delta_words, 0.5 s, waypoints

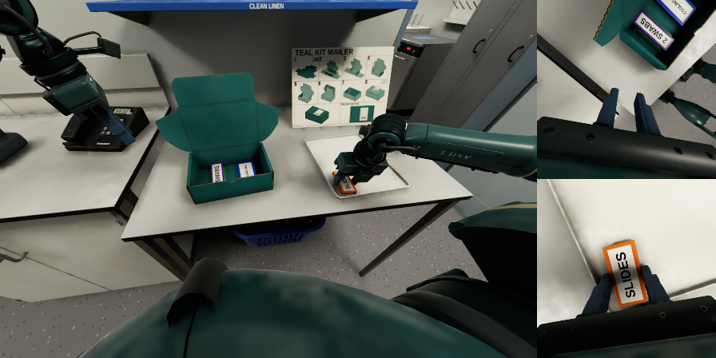R 234 397 373, -1 96 27, 100 0 4, 45. L -310 213 338, 16 98 13, 62 0 -79, 25. Base. Head -17 46. Camera 415, 0 72 69, 100 0 0

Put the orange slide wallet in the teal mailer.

R left 19 up 49 away 6 ccw 1 close 2 L right 0 E501499
